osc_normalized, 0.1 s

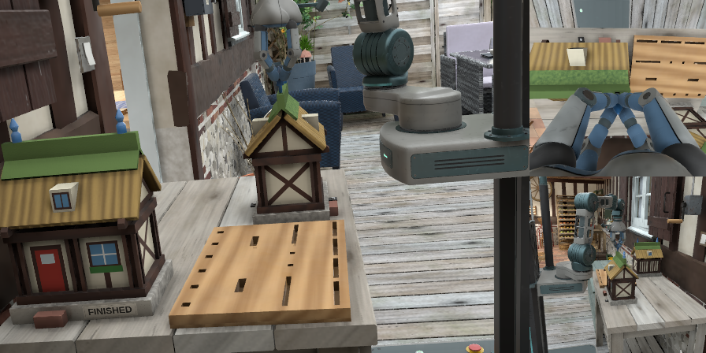R 390 94 334, 3 3 -100, 72 70 4, 5, tips 0 -12 156, 12 0 157, 0 12 157, -12 0 156. Base. Camera 337 1417 460, 8 -96 -25, -99 -5 -10

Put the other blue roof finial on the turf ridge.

[0.002, -0.002, -0.029, 0.000, 0.000, 0.000, 1.00, 0.000, 0.000, 0.000, -0.001, -0.006, -0.001, 0.000, 0.000, 0.000, -0.003, -0.006, 0.006, 0.000, 0.000, 0.000]
